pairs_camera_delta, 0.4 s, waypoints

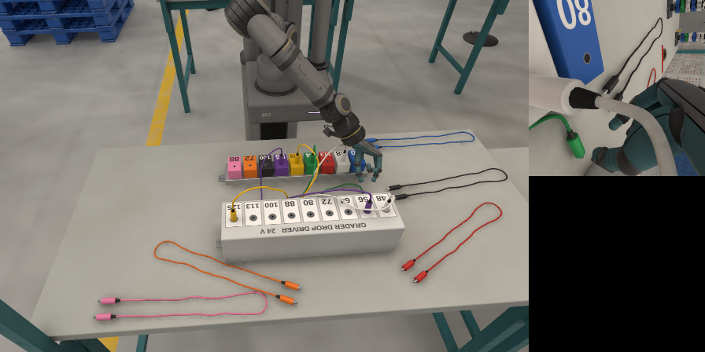R 284 6 948, 0 98 18, 99 -3 17, 13, tips 13 21 104, 13 58 105, 5 36 62. Base. Camera 748, -1 -69 -72

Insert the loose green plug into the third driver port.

position x=+0 y=+45 z=+18 rotation rx=-0.7 ry=+0.2 rz=-0.2 grip=-7 thumb thumb_x=+0 thumb_y=+3 thumb_z=+0 index index_x=+0 index_y=-4 index_z=+0 middle middle_x=+0 middle_y=+0 middle_z=+0 | base forward=+1 left=+0 turn_left=+0.0
